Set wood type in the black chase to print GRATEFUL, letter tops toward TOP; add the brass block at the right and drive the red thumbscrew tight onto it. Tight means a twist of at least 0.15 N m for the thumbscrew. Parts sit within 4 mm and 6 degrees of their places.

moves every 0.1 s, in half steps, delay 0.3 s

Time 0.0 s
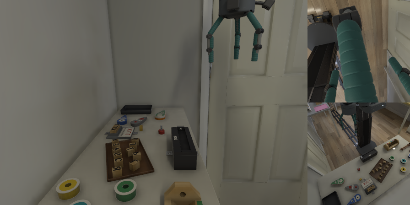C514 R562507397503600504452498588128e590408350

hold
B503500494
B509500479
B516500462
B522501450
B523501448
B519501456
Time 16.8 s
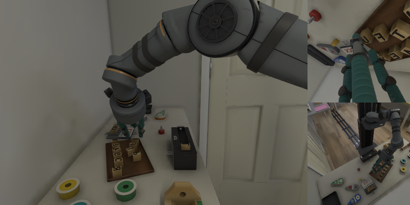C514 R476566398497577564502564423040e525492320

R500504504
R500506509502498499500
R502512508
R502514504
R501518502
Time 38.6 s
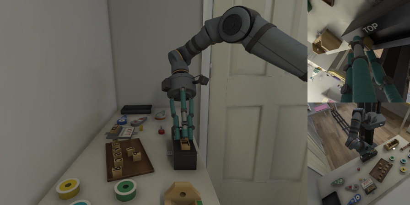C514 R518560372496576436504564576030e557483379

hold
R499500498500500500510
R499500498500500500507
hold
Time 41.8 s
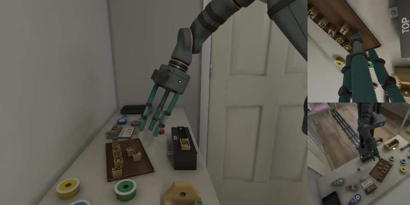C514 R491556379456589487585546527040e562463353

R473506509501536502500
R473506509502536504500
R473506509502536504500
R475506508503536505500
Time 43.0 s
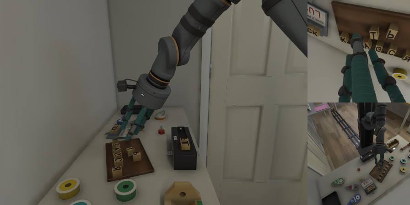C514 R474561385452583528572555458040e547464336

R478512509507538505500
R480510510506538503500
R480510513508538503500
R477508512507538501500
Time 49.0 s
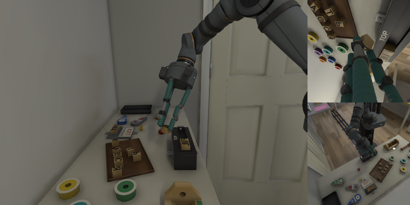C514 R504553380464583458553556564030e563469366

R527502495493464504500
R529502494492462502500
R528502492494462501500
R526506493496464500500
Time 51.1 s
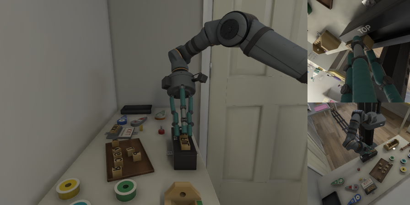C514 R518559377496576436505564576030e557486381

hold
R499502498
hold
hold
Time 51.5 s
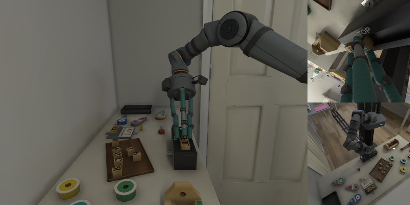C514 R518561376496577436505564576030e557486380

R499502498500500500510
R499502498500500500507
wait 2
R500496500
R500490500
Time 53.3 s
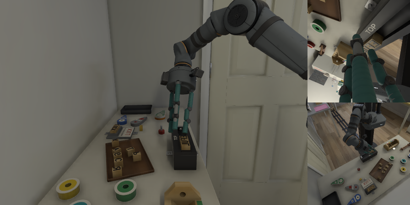C514 R513555376483579441530561573037e560478375

R479500502512534489500
R476502501512534489500
R477502503512534489500
R477502503510534488500
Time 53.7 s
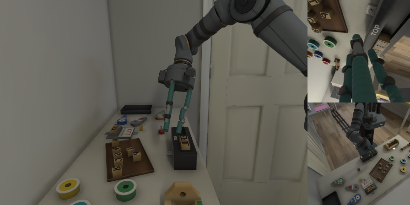C514 R508555377476585452553553567037e560471368

R477504503510534488500
R477506503511534490500
R478506500510536493500
R477504503510536493500
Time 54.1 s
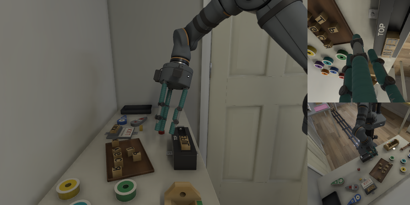C514 R503555377473590467573542554037e559467359

R477504503508536494500
R477506503507536496500
R477506503507536501500
R478506505506536503500
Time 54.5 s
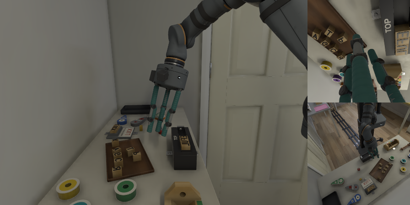C514 R497557378472594482589532532037e556465352

R478506505506538503500
R479506504507536505500
R480506501506536508500
R481506503507536510500
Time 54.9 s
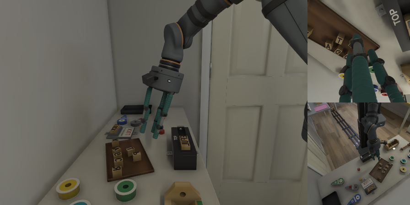C514 R492558378469595495595531508037e554464345

R481508503508534512500
R480508501509534513500
R480508501509534513500
R480508501509534513500
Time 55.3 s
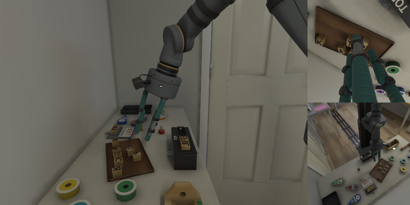C514 R488559379464593509592537483037e553463339

R483508502509534513500
R483510502508534512500
R480510501508534512500
R480510501508534512500
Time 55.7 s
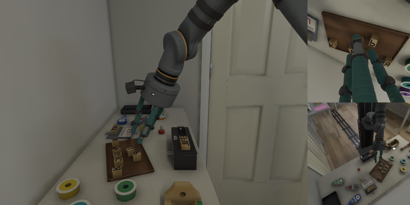C514 R483561379459588524580547463037e550462331

R482510500508534512500
R486510503509536509500
R487510505508536507500
R488508506506532508500
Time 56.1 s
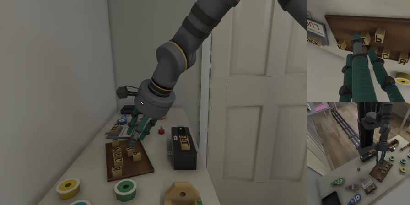C514 R479564380459582539564557448037e544467320

R490506507505528506500
R492504506505522504500
R494502501504514503500
hold
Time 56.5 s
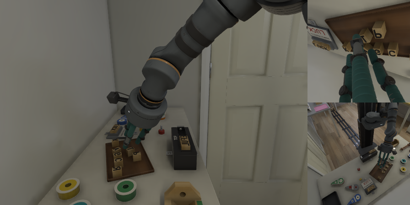C514 R475566380464578552545563436037e541479310

hold
R499500503
hold
R499502503
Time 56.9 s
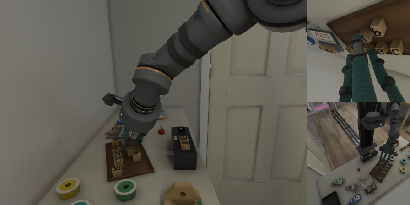C514 R474567380469576557536565433037e539484307

R499504507499500498500
R500508509
R499512507
R500516504
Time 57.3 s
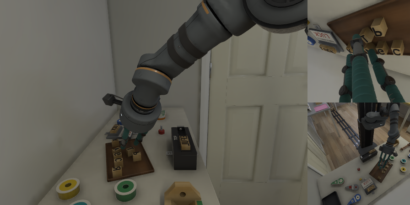C514 R474567381469576557536565433037e539484307

R501520502
R500520500500498500488
R499512498
hold
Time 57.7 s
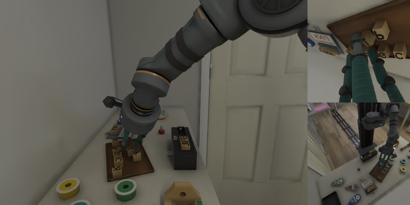C514 R474569382469577557537564433037e538486309

R500500500
hold
hold
hold
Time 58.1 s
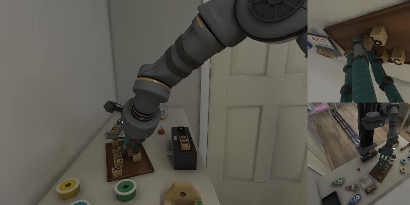C514 R474572382469577556537564433031e538487309

R500500500500500500505
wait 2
R500490500
R502480499
R506482499503490496500
R512488498505480493500
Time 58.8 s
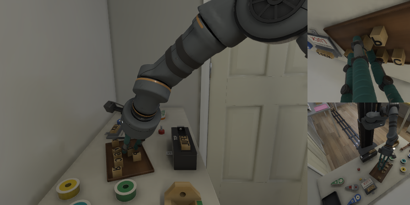C514 R474572382469577556537564433030e538488309

R516486501505472488500
R518486500504466487500
R518488500501466484500
R518488500500466482500
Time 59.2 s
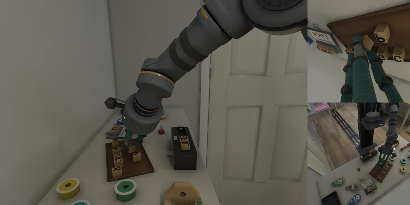C514 R475569382467576556544565438030e540484309

R517488498500466482500
R518490500499466480500
R518490500496468479500
R520492499496468479500
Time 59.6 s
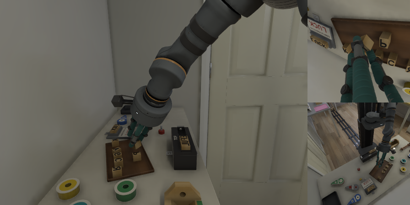C514 R479565382463579549565560453030e542474314

R519492497494468480500
R518490495493468479500
R517490498495468478500e517488541
R517490498496468479500e515492537
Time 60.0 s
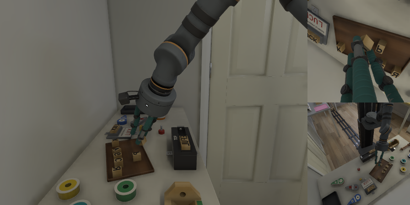C514 R482563382464584541581550469030e545465322

R518490500494466480500e511498530
R519490497493466481500
R519492497493466481500
R520492499493466483500
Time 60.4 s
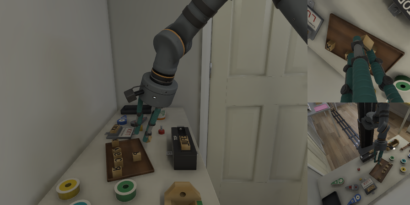C514 R487561381471591529594533492030e549462330

R522492500493466486500
R524490499492466488500
R522490500491464491500
R524492499488464495500
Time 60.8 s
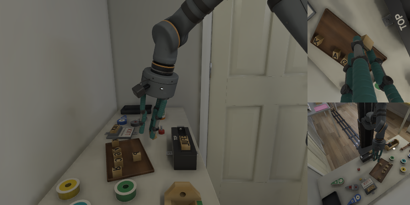C514 R491559381478596518597520515030e550463335

R524492499485464497500
R525492501486464498500
R525492501485466501500
R525492501482466505500
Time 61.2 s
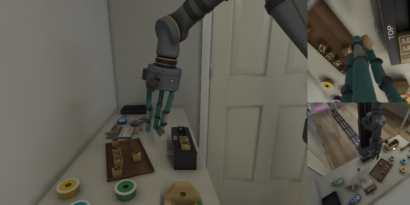C514 R496557381481598508592515537030e553463341

R523494501480466506500
R523494501480468506500
R522494502481468507500
R522494500481468507500
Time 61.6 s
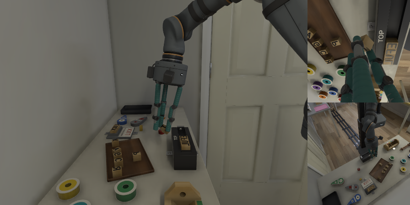C514 R502554380481598489577521560030e556464350

R523496501480468508500
R522496502480468508500
R522498502480468510500
R522500502480468510500
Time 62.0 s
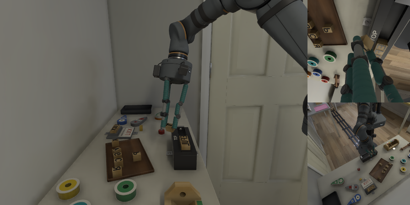C514 R507553381481594471559534573030e559468360

R522502502482468509500
R522506502484468508500
R522506500484466508500
R522506502484466508500
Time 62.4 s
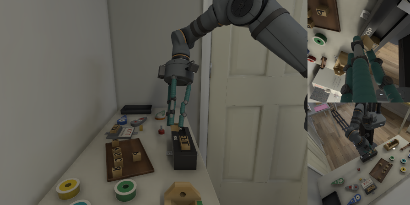C514 R511552381484588455540547578030e559475371

R519506502488472508500
R513508500492480506500
R508512498496488505500
R502516499
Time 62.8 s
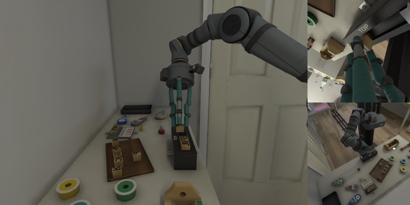C514 R517553382493580440514560579030e558485380

R500516500
R501512502
R500506500
hold
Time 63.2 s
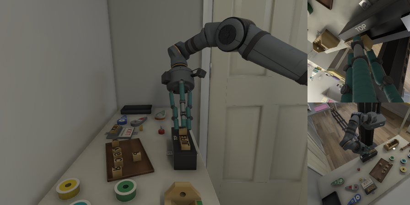C514 R519556382496577436504564577030e557489383

hold
R499502498501500497500
R501504497500502496500
R501506497
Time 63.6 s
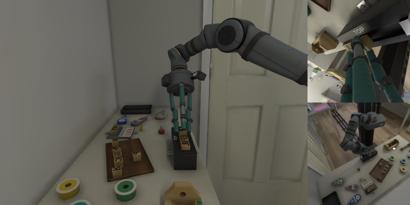C514 R519558382496577436504564577030e557489383

R500510500
R500512500
R499512498
R500508496
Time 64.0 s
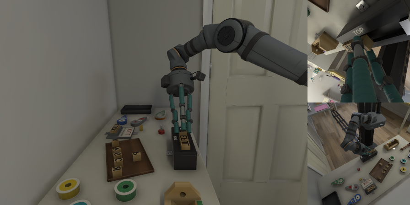C514 R519559381497577436506564577030e556489383

R500504496
hold
R499500498
hold
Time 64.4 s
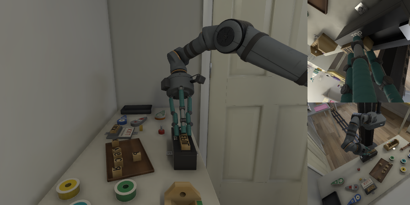C514 R519561381497577436506564577030e556490383

hold
R500500500500500500510
R500500500500500500507
hold
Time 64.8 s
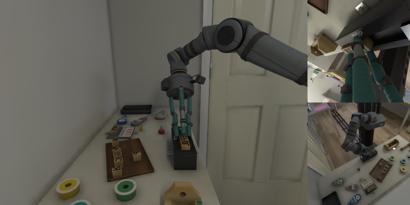C514 R518561381497577436506564577030e556489383

hold
hold
R500496500
R500488500
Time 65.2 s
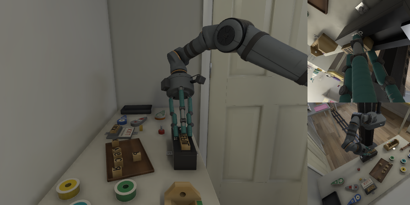C514 R518561380497577436506564577037e556489383

R500480500
R500478500500502500500
R491484500499510498500
R482490500500520496500
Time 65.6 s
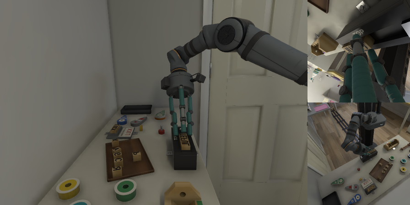C514 R518559380497577437506564577037e556489383

R475494499503528492500
R470494500504534491500
R470496498507536492500
R470496500509536491500
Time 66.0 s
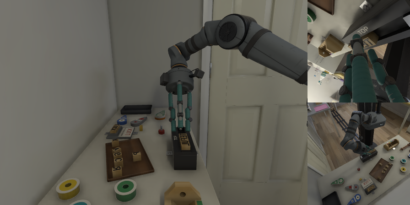C514 R516556381492578437516563576037e557487382

R470496500511534490500
R469498500511532490500
R469500500511532490500
R470502500512534489500
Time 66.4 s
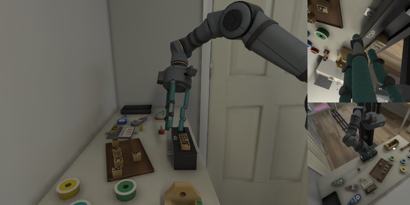C514 R509555380482582445540557572037e557481377

R472502499512534489500
R470502500512532489500
R469504500512532489500
R469504500511534490500
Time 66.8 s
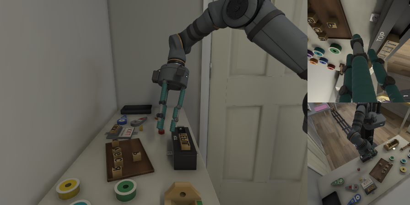C514 R503555380477587457561547563037e556475369

R469504500511534490500
R469504500509534491500
R469506500508536494500
R470506502509536495500
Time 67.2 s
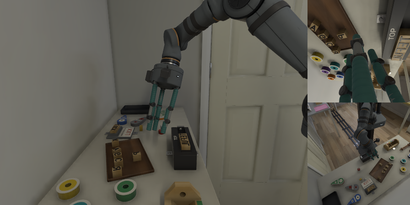C514 R496556380475592471579537549037e553471361

R470506502508536498500
R470506500507536501500
R471506501506536503500
R471506501505536506500
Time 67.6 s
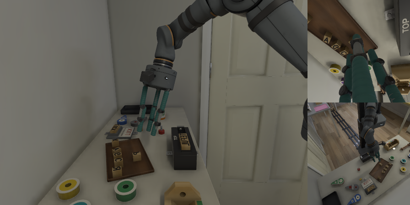C514 R490557380473595482590531531037e550470354

R471508501506536508500
R471508501507534510500
R473506500506534512500
R475508499507534514500
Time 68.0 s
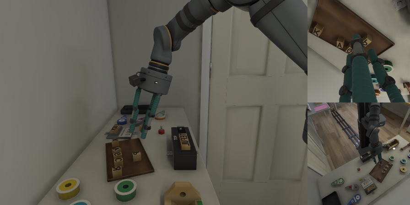C514 R483559381467594496594533503037e548468348

R476508501507532514500
R473508500507532514500
R476508501509532513500
R475510499509532513500
